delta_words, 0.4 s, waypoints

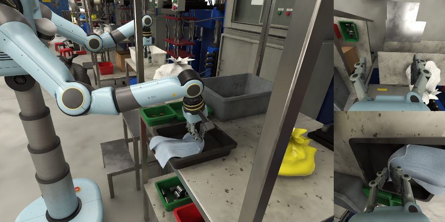R 123 430 636, 23 95 23, -89 30 -35, 3. L -120 331 1316, 0 100 0, -38 0 93, 104. Camera 497, 1 46 89, 100 -1 0

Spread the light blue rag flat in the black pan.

R right 0 close 3 L right 0
